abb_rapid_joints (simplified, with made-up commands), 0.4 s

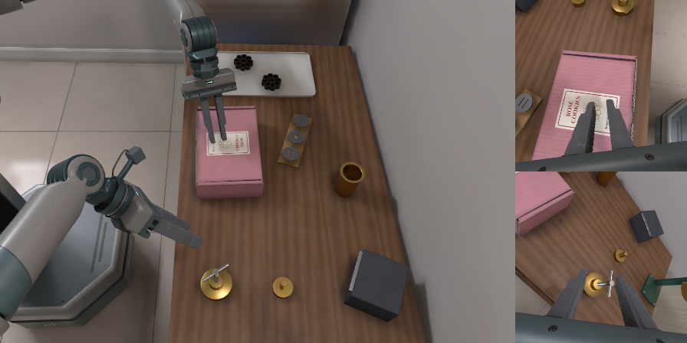R joints 111 58 -110 132 -125 76 40, 619 -300 174, 66 -7 -75, 47 -74 48, 51. L joints 91 29 -91 94 -86 60 -8, 674 2 108, 15 -48 -87, -95 -30 0, 20. Torso joints 659. Base. Camera 695 -633 949, 8 53 -85, 100 -5 6
T_ROB_R: MoveAbsJ [111.2,58.3,-109.5,132.4,-124.6,75.6,40.0], v10, fine, tool0;
T_ROB_R: g_MoveTo 50.9;
T_ROB_L: MoveAbsJ [90.5,29.1,-90.6,94.5,-85.6,59.7,-8.4], v10, fine, tool0;
T_ROB_L: g_MoveTo 19.6;
Set_torso [659.0];
Set_base [0.0,0.0,0.0];

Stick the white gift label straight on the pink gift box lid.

T_ROB_R: MoveAbsJ [111.3,58.3,-109.5,132.4,-124.6,75.7,39.9], v10, fine, tool0;
T_ROB_L: MoveAbsJ [96.4,40.7,-90.2,104.8,-88.1,62.6,7.0], v300, fine, tool0;
T_ROB_L: g_MoveTo 31.6;
Set_base [0.1,0.0,0.0];
